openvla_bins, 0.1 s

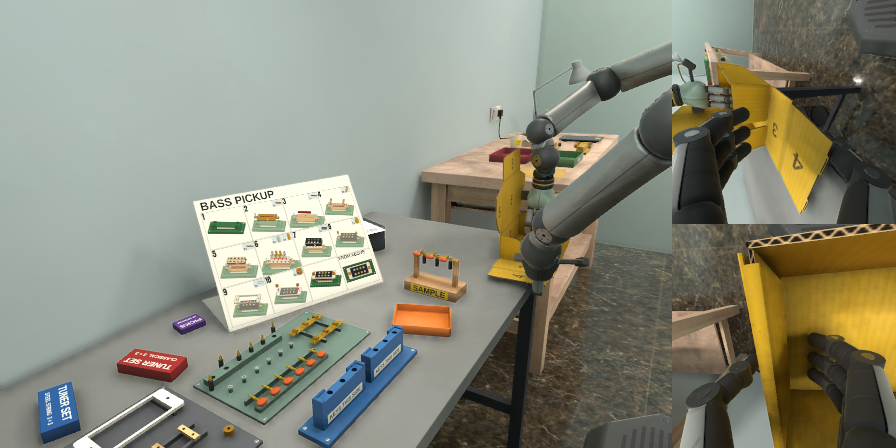R 628 23 1456, 9 92 39, -52 37 -76, 54, tips 0 -37 145, 23 35 146, 0 35 146, -23 35 146. L 500 111 1154, 38 26 89, -19 96 -20, 78, tips 0 49 145, 23 -47 147, 0 -47 147, -23 -46 147. Base. Camera 516, -4 -95 -31

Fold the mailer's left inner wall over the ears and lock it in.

127 128 128 128 128 128 113 128 128 128 128 128 128 128 128 128 128 128 128 128 119 125 127 128 129 147 128 121 128 128 131 129 128 130 128 128 131 128 128 128 128
